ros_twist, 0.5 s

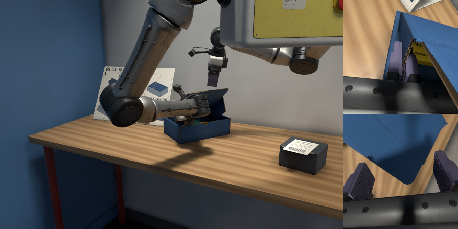R 475 59 251, 20 10 -98, 95 -26 17, 94. L 456 206 106, 85 30 -44, 36 -93 6, 2. Camera -689 383 437, 96 -12 -27, -14 -99 -2

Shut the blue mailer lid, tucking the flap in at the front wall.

right_twist: {linear: {x: 0.015, y: 0.017, z: -0.042}, angular: {x: -0.09, y: 0.05, z: 0.08}}
right_gripper: {position: 0.094}
left_twist: {linear: {x: 0.000, y: 0.000, z: 0.000}, angular: {x: 0.00, y: 0.00, z: 0.00}}
left_gripper: {position: 0.000}
